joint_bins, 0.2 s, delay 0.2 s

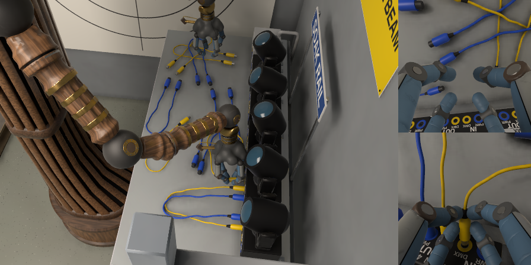R joints 38 48 -99 76 30 -84 6, 689 -244 71, 12 -35 -93, 72 68 -16, 19, tips 0 -17 178, 17 0 178, 1 22 178, -22 -1 178. L joints 88 39 -105 109 37 -91 -29, 545 352 158, 9 -2 -100, -58 82 -7, 43, tips 0 32 179, 31 0 178, 0 -31 178, -31 0 179. Torso joints 655. Base. Camera 632 -955 1391, -5 57 -82, 99 12 2

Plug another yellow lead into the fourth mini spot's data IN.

126 129 130 125 129 129 127 5 128 128 128 128 128 128 127 127 128 128 129 128 128 128 128 128 128 128 128 56 128 128 128 128 128 128 128 128 128 128 128 128 128 128 128 128
